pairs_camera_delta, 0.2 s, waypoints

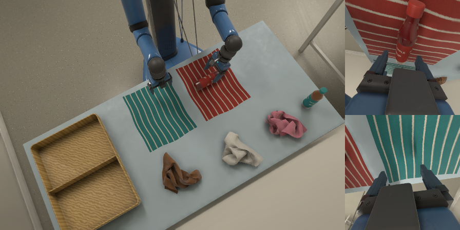R -60 -146 1371, 4 31 95, -88 47 -11, 94. L 201 -213 1368, -33 48 81, 48 83 -29, 76. Base. Camera 1318, -4 -31 -95

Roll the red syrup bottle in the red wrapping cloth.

R: position x=+1 y=-1 z=+1 rotation rx=-0.1 ry=-0.9 rz=-2.8 grip=-4 | L: position x=+1 y=-3 z=+1 rotation rx=-0.1 ry=+0.8 rz=-0.3 grip=-3 | base forward=+0 left=+0 turn_left=+0.0
